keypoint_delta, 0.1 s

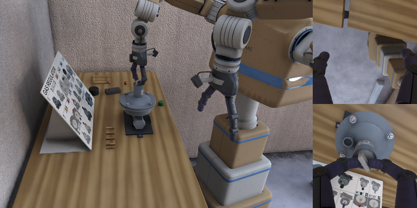R -48 515 1075, 0 100 1, 48 0 -88, 9, tips 0 -14 131, 0 12 131. L 178 393 617, 0 100 0, -41 0 91, 126, tips 0 75 146, 0 -74 147. Base. Camera 714, 3 49 87, 100 -5 0

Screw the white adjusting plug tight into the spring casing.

R500500500497500505503500495t500496500i500504500 L500500500 B500500500
